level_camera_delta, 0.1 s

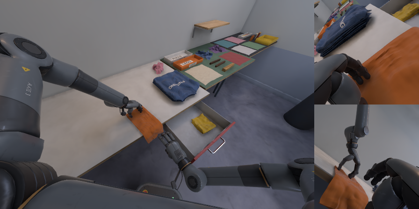R 41 605 236, -37 67 64, -34 -74 58, 78, tips 17 0 124, 28 94 125, 6 94 125, -17 94 121. L -154 620 463, 1 100 -1, -73 0 -68, 58, tips 17 -9 123, 27 -83 125, 6 -83 124, -16 -84 121. Base. Head 9 49. Camera 1437, 0 75 66, 100 0 0

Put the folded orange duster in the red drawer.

R500500501500500500501t500500500i500500500m500500500r500500500 L494503505500500500501t500500500i500500500m500499500r500500500 B500500500
